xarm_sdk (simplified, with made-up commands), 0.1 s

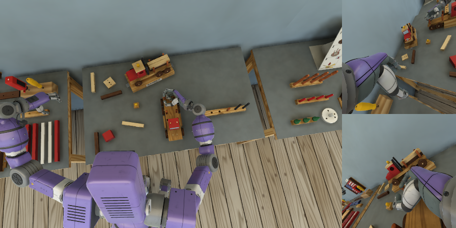R 603 -21 115, -28 92 -26, 96 28 -1, 11, tips 18 29 107, 18 64 108, 6 44 74, -10 40 66. L 443 520 237, 0 0 -100, -88 48 0, 67, tips 15 -6 125, 24 -88 126, 6 -88 125, -10 -40 66. Base. Camera 253 -126 1181, 24 4 -97, 15 -99 0
right.set_servo_cartesian([602.5, -20.6, 115.1, -176.9, -74.9, 103.6])
right.set_gripper_position(94)
right.move_thumb(17.7, 28.5, 106.7)
right.move_index(18.1, 64.5, 107.6)
right.move_middle(6.3, 43.8, 73.8)
right.move_ring(-10.0, 40.2, 66.2)
left.set_servo_cartesian([443.0, 520.3, 236.8, -179.9, 0.0, -118.6])
left.set_gripper_position(597)
left.move_thumb(15.1, -5.5, 124.6)
left.move_index(23.7, -87.9, 125.6)
left.move_middle(6.1, -88.0, 125.2)
left.move_ring(-10.0, -40.0, 65.6)
base.move(0.0, 0.0, 0.0)

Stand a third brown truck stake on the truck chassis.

right.set_servo_cartesian([601.3, -20.5, 110.9, -175.5, -74.8, 102.3])
right.set_gripper_position(96)
right.move_thumb(17.8, 28.6, 106.7)
right.move_index(17.1, 65.4, 107.5)
right.move_middle(6.3, 43.9, 73.4)
right.move_ring(-10.0, 40.2, 66.3)
left.set_servo_cartesian([443.2, 520.2, 236.8, -179.9, 0.0, -118.6])
left.set_gripper_position(601)
left.move_thumb(15.1, -5.6, 124.6)
left.move_index(23.6, -88.4, 125.6)
left.move_middle(6.0, -87.4, 125.3)
left.move_ring(-10.0, -40.1, 65.4)
